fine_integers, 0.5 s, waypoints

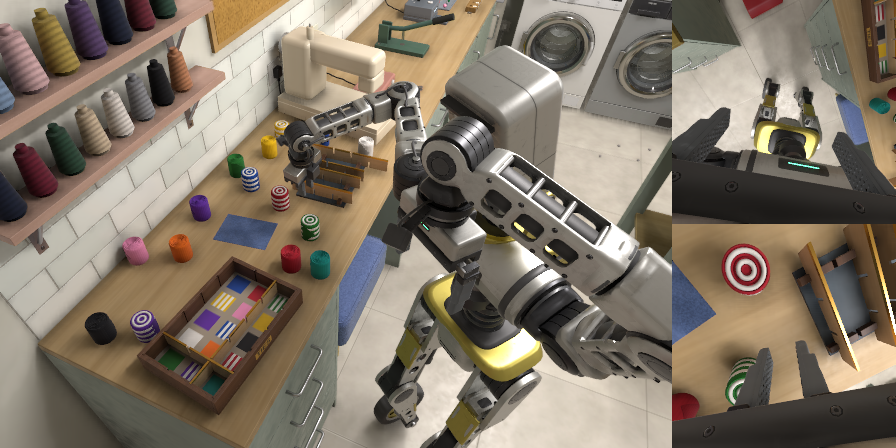R 160 -550 113, -13 -16 -98, -88 -44 19, 26. L 267 83 482, 0 0 -100, 0 -100 0, 110. Base. Camera 582 379 993, -34 -61 -71, -88 48 1
15986,-55026,11281,25045,-15266,-443,2612,26708,8272,48220,31413,10,-1,11000,0,0,0

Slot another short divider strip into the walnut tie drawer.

2087,-69890,10633,28374,-13126,-57,2612,26701,8267,48241,31409,10,7,11000,11,7,4
